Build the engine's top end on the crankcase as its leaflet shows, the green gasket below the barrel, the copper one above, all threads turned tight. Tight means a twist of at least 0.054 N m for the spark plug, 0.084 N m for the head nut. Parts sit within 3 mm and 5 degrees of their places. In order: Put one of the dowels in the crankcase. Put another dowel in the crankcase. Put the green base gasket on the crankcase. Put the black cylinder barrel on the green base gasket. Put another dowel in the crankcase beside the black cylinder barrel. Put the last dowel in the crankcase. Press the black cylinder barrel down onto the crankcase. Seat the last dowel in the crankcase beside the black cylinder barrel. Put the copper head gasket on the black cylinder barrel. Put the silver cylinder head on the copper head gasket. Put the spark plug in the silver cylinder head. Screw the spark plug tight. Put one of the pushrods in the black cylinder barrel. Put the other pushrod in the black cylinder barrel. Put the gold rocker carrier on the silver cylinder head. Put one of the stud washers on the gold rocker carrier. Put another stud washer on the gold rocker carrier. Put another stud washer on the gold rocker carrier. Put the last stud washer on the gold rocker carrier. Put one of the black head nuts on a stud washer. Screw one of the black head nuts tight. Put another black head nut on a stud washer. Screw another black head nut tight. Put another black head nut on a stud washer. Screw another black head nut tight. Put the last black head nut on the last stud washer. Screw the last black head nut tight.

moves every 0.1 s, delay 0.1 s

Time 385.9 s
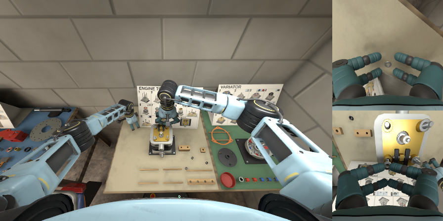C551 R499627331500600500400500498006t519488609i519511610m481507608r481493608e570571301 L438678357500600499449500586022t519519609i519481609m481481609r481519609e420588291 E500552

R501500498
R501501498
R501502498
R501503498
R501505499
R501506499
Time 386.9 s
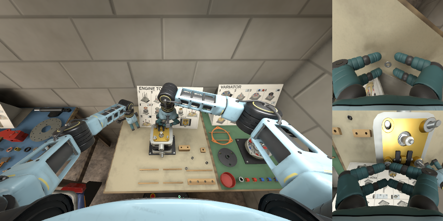C551 R500630331500600500400500498006t519488609i519511610m481507608r481493608e570572300 L438678357500600499449501586022t519519609i519481609m481481609r481519609e421588291 E500552

hold
R501502499
hold
hold
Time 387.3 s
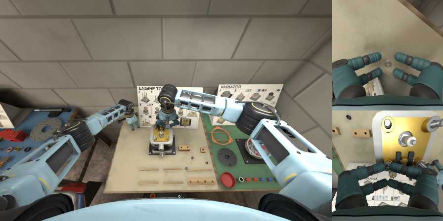C551 R500632331500600500400500498006t519488609i519511610m481507608r481493608e570573300 L438678357500600499449501586022t519519609i519481609m481481609r481519609e421588291 E500552

hold
L500504499
L499509500
L499512500
L500512499
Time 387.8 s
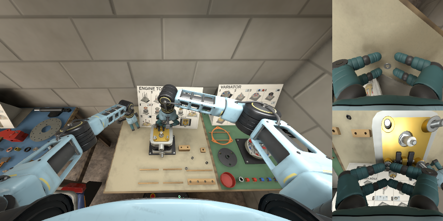C551 R500632331500600500400500498006t519488609i519511610m481507608r481493608e570573300 L438680357500600499449501586022t519519609i519481609m481481609r481519609e422588291 E500552

L500508499
hold
hold
Rt500501499 Lt500495500i500505500m500505500r500496500
